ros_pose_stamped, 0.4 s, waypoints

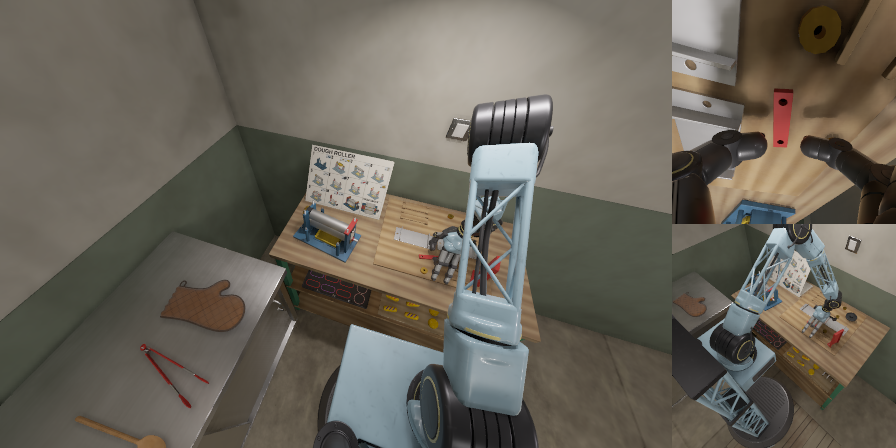R 630 -31 906, -7 32 -94, -98 -21 0, 32, tips 0 -29 158, 30 125 157, 0 27 160, -30 123 158. Base. Head 17 52. Camera 12 248 1774, 59 17 -79, 29 -96 1
pose: {position: {x: 0.6305, y: -0.0308, z: 0.9058}, orientation: {x: -0.766, y: 0.620, z: 0.131, w: 0.105}}
gripper: {position: 0.0322}
thumb: {thumb_x: 0.0000, thumb_y: -0.0288, thumb_z: 0.1580}
index: {index_x: 0.0303, index_y: 0.1247, index_z: 0.1568}
middle: {middle_x: 0.0000, middle_y: 0.0267, middle_z: 0.1601}
ring: {ring_x: -0.0303, ring_y: 0.1233, ring_z: 0.1583}
base: {forward: 0.0000, left: 0.0000, turn_left: 0.000}
head: {pan: 0.289, tilt: 0.901}

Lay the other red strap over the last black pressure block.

pose: {position: {x: 0.6305, y: -0.0304, z: 0.8828}, orientation: {x: -0.763, y: 0.623, z: 0.132, w: 0.112}}
thumb: {thumb_x: 0.0000, thumb_y: -0.0287, thumb_z: 0.1580}
index: {index_x: 0.0303, index_y: 0.1243, index_z: 0.1569}
middle: {middle_x: 0.0000, middle_y: 0.0268, middle_z: 0.1600}
ring: {ring_x: -0.0303, ring_y: 0.1247, ring_z: 0.1574}
head: {pan: 0.287, tilt: 0.901}
